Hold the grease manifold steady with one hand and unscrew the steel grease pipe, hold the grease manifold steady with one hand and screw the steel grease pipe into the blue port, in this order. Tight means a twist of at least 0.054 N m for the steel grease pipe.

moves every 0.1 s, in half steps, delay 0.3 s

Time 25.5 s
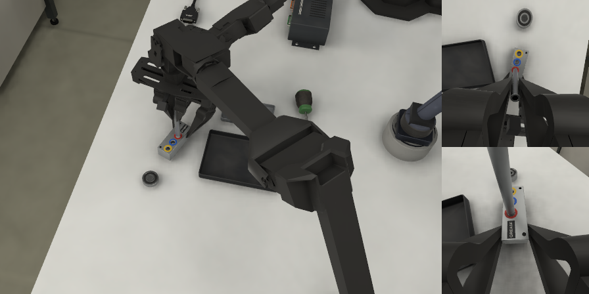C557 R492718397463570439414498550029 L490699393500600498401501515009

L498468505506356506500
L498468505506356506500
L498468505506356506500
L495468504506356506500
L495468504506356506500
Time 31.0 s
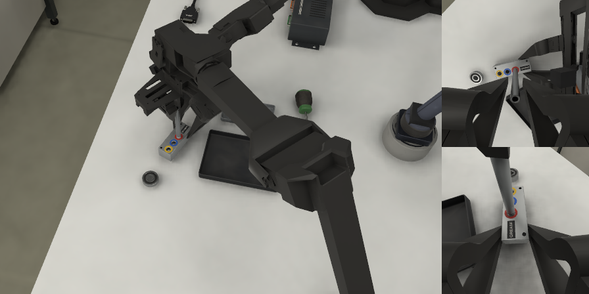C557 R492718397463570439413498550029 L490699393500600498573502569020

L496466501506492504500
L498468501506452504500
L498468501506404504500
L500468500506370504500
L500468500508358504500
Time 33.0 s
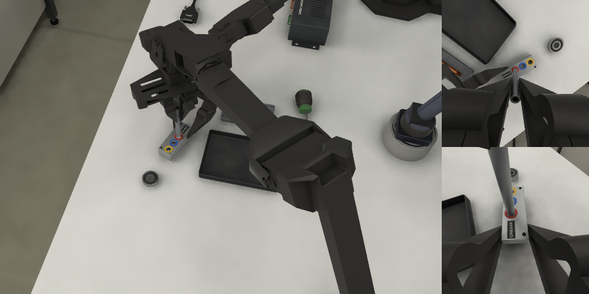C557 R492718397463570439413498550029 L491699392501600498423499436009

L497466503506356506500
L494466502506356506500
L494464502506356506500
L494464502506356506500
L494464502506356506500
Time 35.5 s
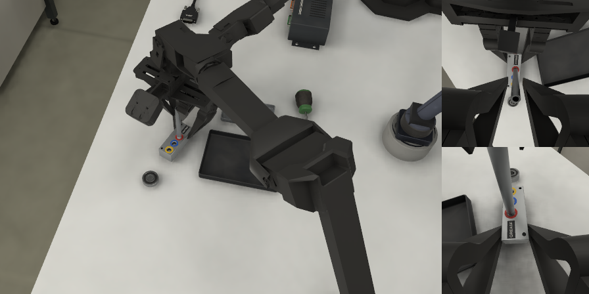C557 R493718396463570439413498550029 L491699392501600497575498434020

L493468505508644504500
L493468505508644504500
L493468505506644504500
L492468503506644504500
L494468502505644502500
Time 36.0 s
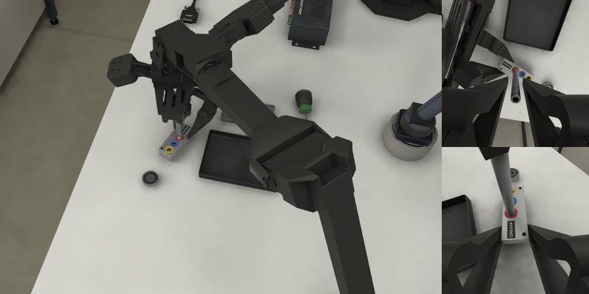C557 R493718396463570439413498550029 L491699392501600498478498402020

L494468502505644502500
L494470502505644502500
L495470504505644502500
L495470504505644502500
L495470504505646502500
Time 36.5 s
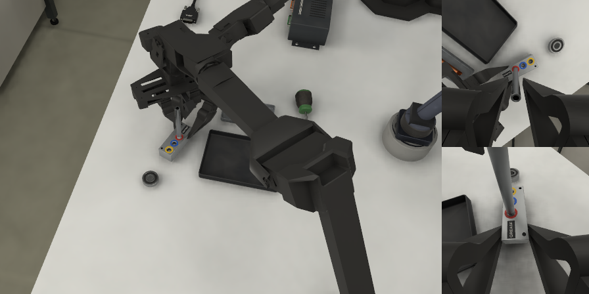C557 R493718396463570439413498550029 L491699392501600497404500472020

L495470504505646502500
L496470506505644502500
L496470506505644502500
L496470506505644502500
L496470506507646502500
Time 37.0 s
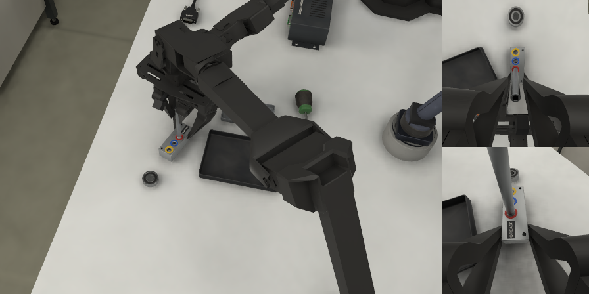C557 R493718396463570439413498550029 L491699392501600497422502563020

L496470506507646502500
L496470506507644502500
L495470504506636504500
L495470504506596504500
L495470504506552504500
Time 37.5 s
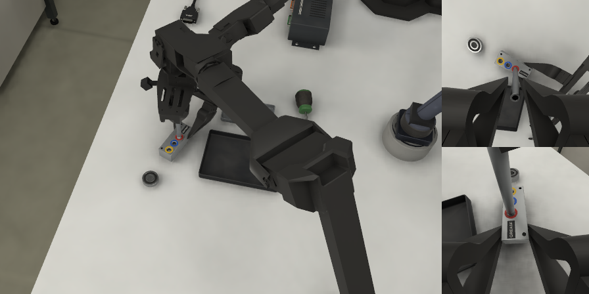C557 R493718396463570439413498550029 L491699392501600497518502598020

hold
hold
L497470503506502504480
hold
hold
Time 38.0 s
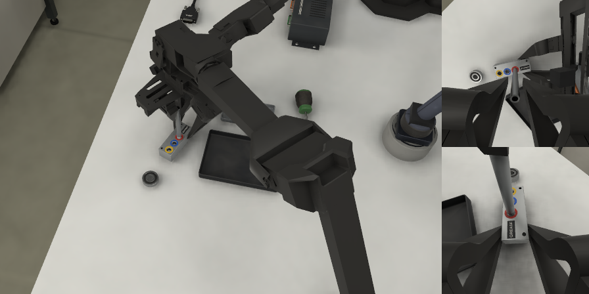C557 R493718396463570439413498550029 L491699392500600498573501569020

hold
L497470503506494504500
L497470503506452504500
L499470503506404504500
L498470501506370504500
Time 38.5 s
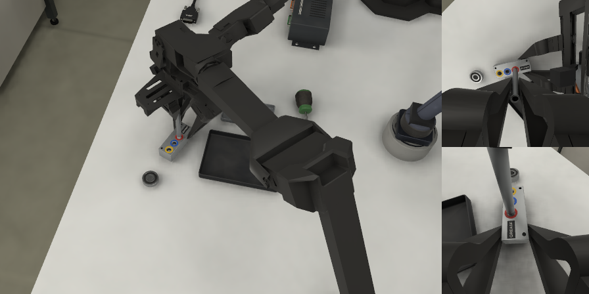C557 R493718396463570439413498550029 L491699392500600498573501569009

L498470501506358504500
L498470501506356506500
L501470502506356506500
L501470502506356506500
L499470503506356506500
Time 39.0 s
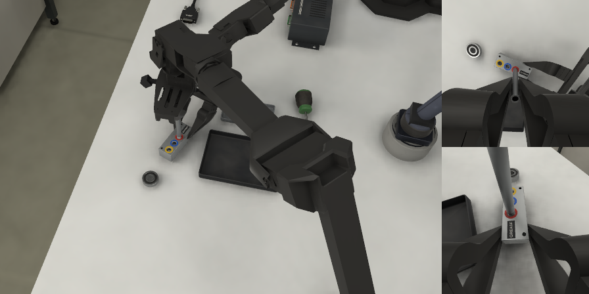C557 R493718396463570439413498550029 L490699392500600498496502600009

L499470503506354504500
L499470503508354504500
L499470503508356506500
L497470503508356506500
L498470505506356506500
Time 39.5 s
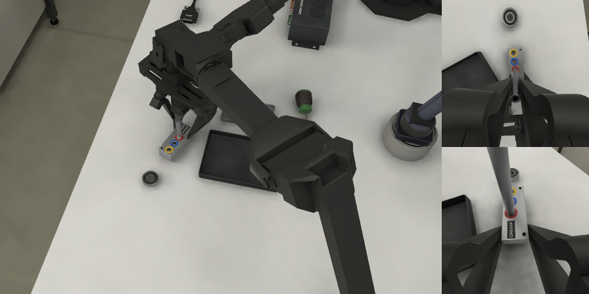C557 R493718397463570439413498550029 L491699392500600498410501544009

L498470505506354504500
L497470503506354504500
L497470503506354504500
L497470503506354504500
L497470503506354506500
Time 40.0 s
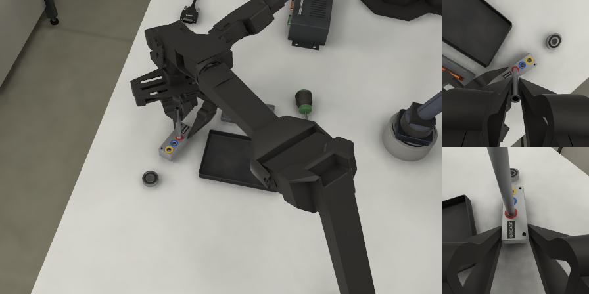C557 R493718396463570439413498550029 L491699392500600498418499443009

L495470504506354506500
L495470504506356506500
L495470504506356506500
L495470504506354504500
L495470504506354504500
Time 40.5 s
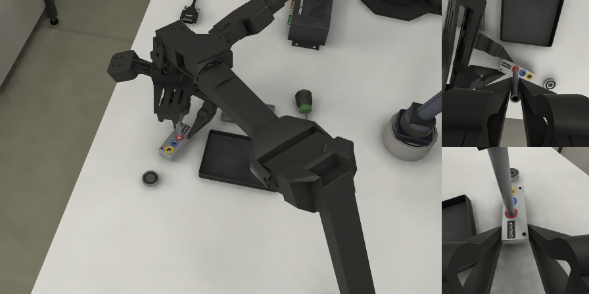C557 R493718396463570439413498550029 L491699392500600498510498401009

L497470503506354504500
L495470504506356506500
L495470504506354506500
L497470503506354506500
L497468503506362506500
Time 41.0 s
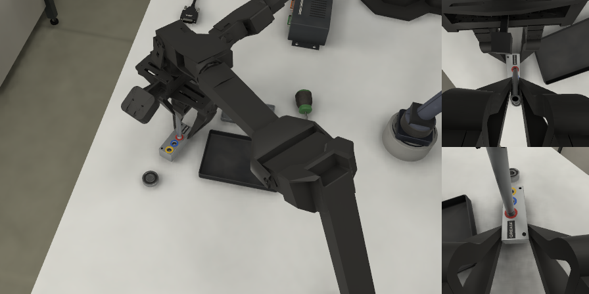C557 R493718396463570439413498550029 L491699392500600498592499461009

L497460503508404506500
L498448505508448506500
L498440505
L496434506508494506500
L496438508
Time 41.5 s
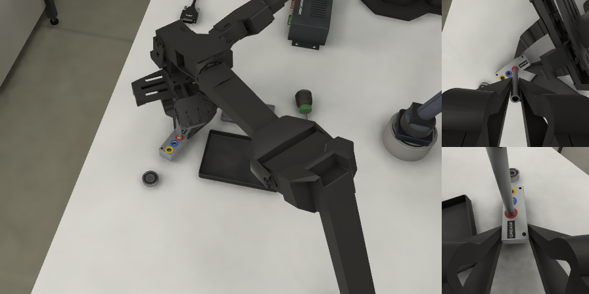C557 R493718396463570439413498550029 L491699392500600498591501542009

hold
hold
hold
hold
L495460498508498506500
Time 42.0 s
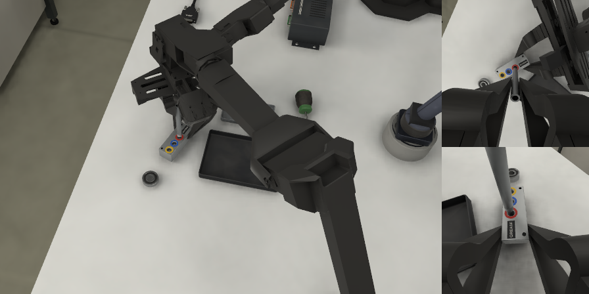C557 R493718396463570439413498550029 L491696392501600497590501544010

L492466488508496504500
L486468484
L481470481
L479468484508496504500
L482468485
L485472486506496504500
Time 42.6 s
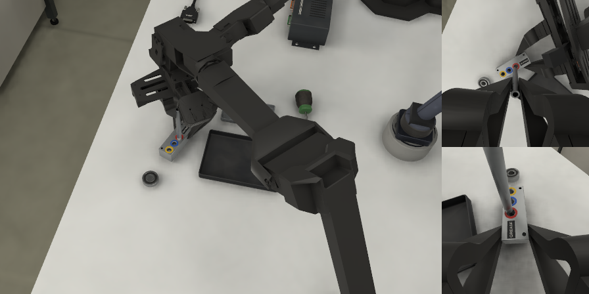C557 R493718396463570439413498550029 L491696391501600497589500545009

L487474488506494504500
hold
hold
L488460496508498506500
L489450500508500506500
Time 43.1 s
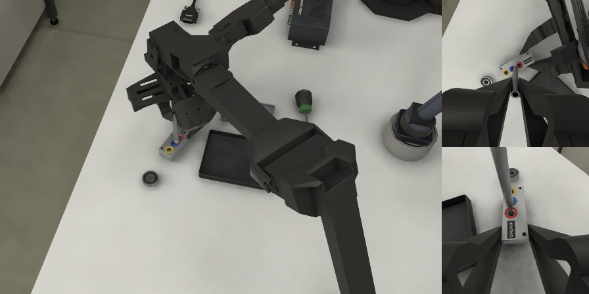C557 R493718396463570439413498550029 L489696389501600498589500546009

L487458498506498506500
L487470498502498506500
L487478498
L489486498501496504500
L491488499
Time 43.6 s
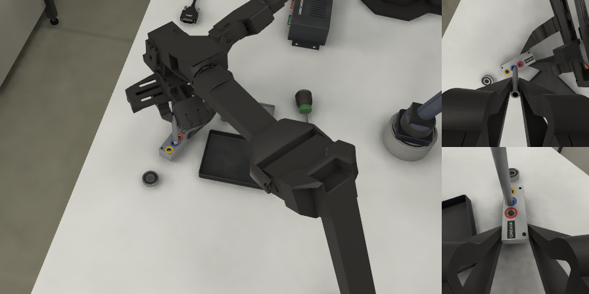C557 R493718396463570439413498550029 L489696389501600498589500546009

hold
L491486499503498503500
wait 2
L492482503
L491482505503500503500
L493490505
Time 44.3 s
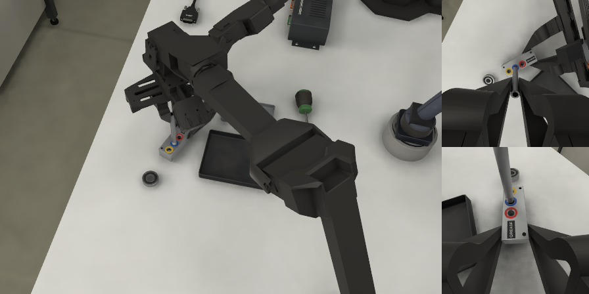C557 R493718396463570439413498550029 L488696388501600497588501547009

L494498502
L496498501
hold
hold
L497494499500548500500
L497494499500596500500
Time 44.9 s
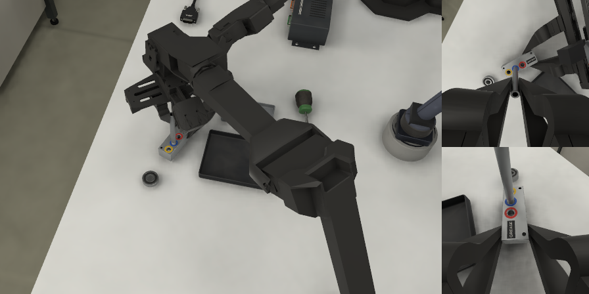C557 R492718397463570439413498550029 L488697389500600498588501547009

L497494499499632498500
L497494499499642498500
L497492499499644498500
L497492499499644498500
L497492499499644498500
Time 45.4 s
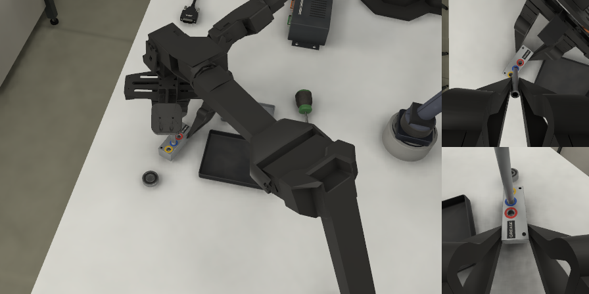C557 R492718397463570439413498550029 L488697389500600498599500484009

L497492499501644497500
L497490499501644497500
L497490499502646499500
L496482501502644499500
L496476501503644501500
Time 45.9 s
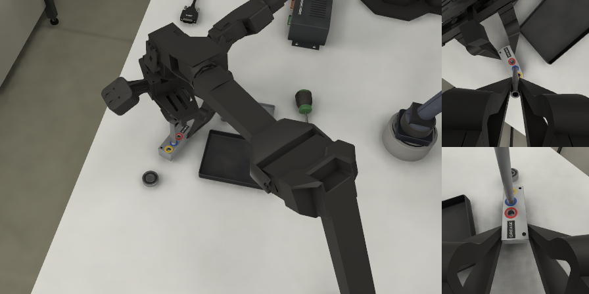C557 R492718397463570439413498550029 L488697389500600498534498406009

L497474503503644501500
L497474503504646501500
L497474503504646501500
L495474504505646502500
L497474503505644502500
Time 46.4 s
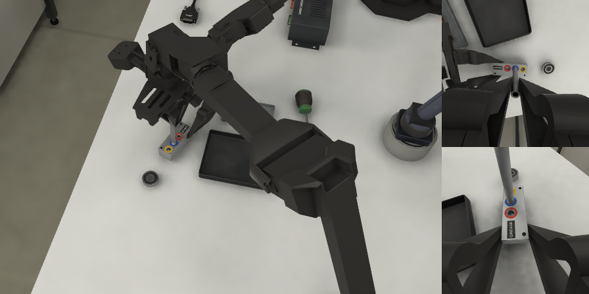C557 R492718397463570439413498550029 L488697388500600497434498425009

L498474505505644502500
L498474505504644501500
L498474505503644501500
L498474505503644501500
L498474505504646501500
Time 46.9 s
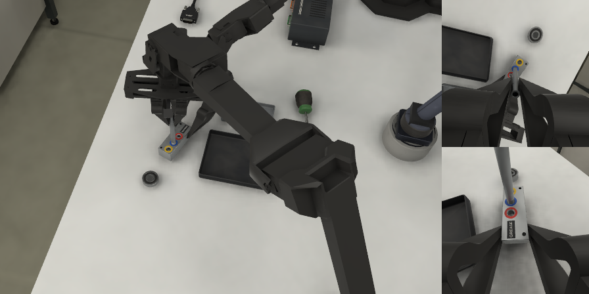C557 R492718397463570439413498550029 L488697388500600498402500522009

L496474508505646502500
L496474508505646502500
L496474508505644502500
L498474507505644502500
L498474507504644501500
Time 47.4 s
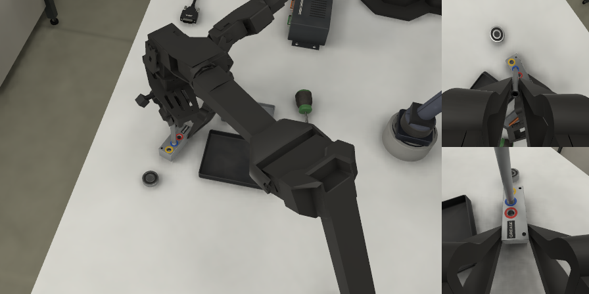C557 R493718396463570439413498550029 L488697388500600497472502596009

L498474505504638501500
L498474505505598502500
L498474505505552502500
hold
hold
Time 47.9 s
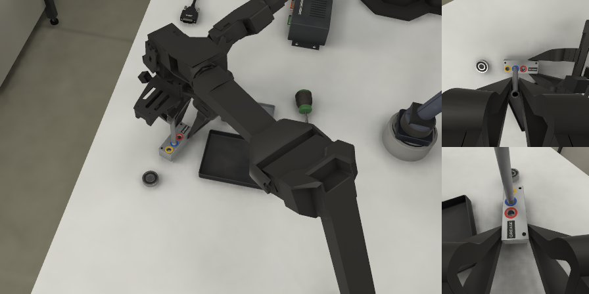C557 R493718396463570439413498550029 L488697388500600498565502576009

L496474506506502504511
hold
hold
hold
L498476505506476504500
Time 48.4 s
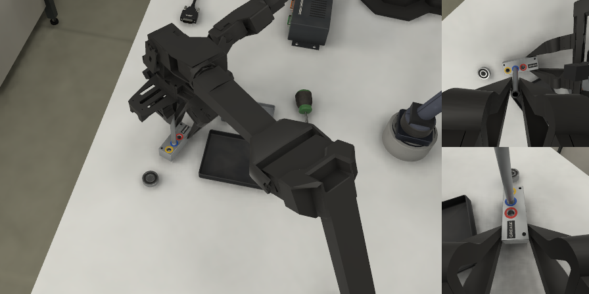C557 R493718397463570439413498550029 L488697388500600498570501571014

L498480505506428504500
L498484505506386506500
L498484505506364506500
L499482504506358504500
L501480504506356504500
